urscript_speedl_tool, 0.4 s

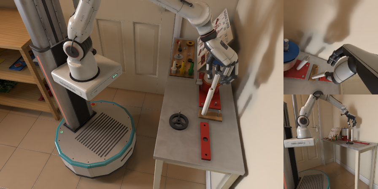R 339 601 693, -4 99 -10, 88 -1 -48, 36, tips 21 38 177, 34 95 178, 9 95 178, -14 57 94, -31 56 85. Base. Camera 1594, -1 71 70, 100 1 0

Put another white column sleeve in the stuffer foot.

speedl(in_tool([-0.045, -0.004, 0.040, 0.04, -0.05, 0.02]), a=5)
rq_move(189)
set_thumb([0.000, 0.000, 0.000])
set_index([0.000, 0.000, 0.000])
set_middle([0.000, 0.000, 0.000])
set_ring([0.000, 0.000, 0.000])
set_little([0.000, 0.000, 0.000])
set_base([0.000, 0.000, 0.000])
